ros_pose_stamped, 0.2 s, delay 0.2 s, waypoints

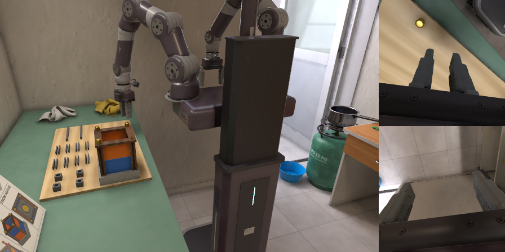R 345 -62 213, 0 0 -100, 0 100 0, 94. L 350 376 92, -1 0 -100, -87 -50 1, 28. Base. Camera -858 496 563, 86 -31 -41, -34 -94 1
right_pose: {position: {x: 0.3447, y: -0.0623, z: 0.2130}, orientation: {x: 0.000, y: -1.000, z: 0.001, w: 0.000}}
right_gripper: {position: 0.0940}
left_pose: {position: {x: 0.3503, y: 0.3763, z: 0.0916}, orientation: {x: 0.865, y: -0.501, z: -0.006, w: 0.004}}
left_gripper: {position: 0.0278}
base: {forward: 0.0000, left: 0.0000, turn_left: 0.000}

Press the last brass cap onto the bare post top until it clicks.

right_pose: {position: {x: 0.3444, y: -0.0628, z: 0.2128}, orientation: {x: 0.000, y: -1.000, z: 0.000, w: 0.000}}
left_pose: {position: {x: 0.4039, y: 0.3717, z: 0.0556}, orientation: {x: 0.866, y: -0.501, z: -0.003, w: 0.002}}
base: {forward: 0.0001, left: -0.0002, turn_left: 0.000}
